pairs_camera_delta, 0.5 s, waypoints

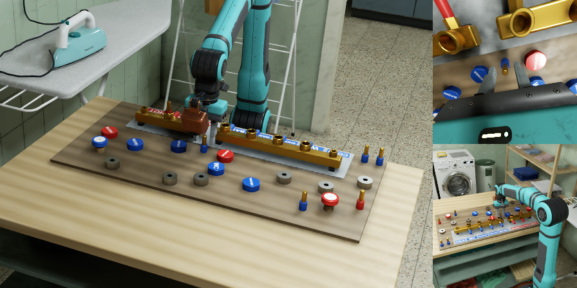R -35 -17 1992, -6 87 48, 93 22 -29, 38. Base. Camera 1004, 6 -87 -48

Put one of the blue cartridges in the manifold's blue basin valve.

position x=+1 y=+0 z=+1 rotation rx=+0.0 ry=+0.4 rz=+0.2 grip=-38 | base forward=+0 left=+0 turn_left=+0.0
